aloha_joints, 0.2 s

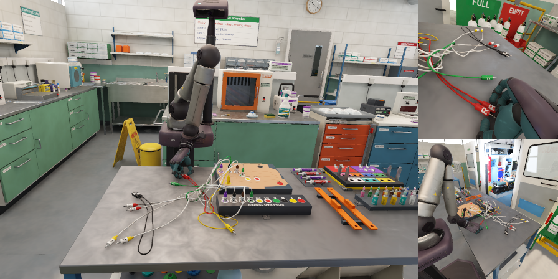R joints -33 40 -11 152 33 -48 51, 355 34 -3, 29 24 -93, 68 -73 2, 20, tips 17 21 106, 17 70 106, 6 44 72, -10 41 64, -21 39 58. Torso joints 699. Base. Camera 1384 43 506, -95 9 -30, 7 100 5
[-0.567, 0.706, -0.184, 2.645, 0.568, -0.843, 0.889, 0.21, 0.017, 0.021, 0.106, 0.017, 0.070, 0.106, 0.006, 0.044, 0.072, -0.010, 0.041, 0.064, -0.021, 0.039, 0.058, 0.699, 0.000, 0.000, 0.000]

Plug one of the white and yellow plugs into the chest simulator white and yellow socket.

[-0.568, 0.636, -0.227, 2.646, 0.576, -0.775, 0.814, 0.14, 0.017, 0.025, 0.106, 0.017, 0.069, 0.107, 0.006, 0.044, 0.072, -0.010, 0.040, 0.064, -0.021, 0.039, 0.057, 0.699, 0.000, 0.000, 0.000]
